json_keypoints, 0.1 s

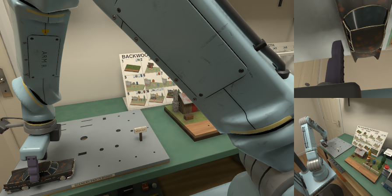R 369 429 64, 0 21 -98, -100 0 0, 63. Base. Camera -37 244 370, 88 -26 -39, -29 -96 -3
{"arm": {"points": [369.1, 403.6, 180.9, 410.9, 429.0, 63.7, 327.8, 428.9, 63.5]}, "base": [0.0, 0.0, 0.000]}

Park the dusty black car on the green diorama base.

{"arm": {"points": [368.1, 403.7, 160.9, 409.9, 429.2, 43.7, 326.8, 428.9, 43.5]}}
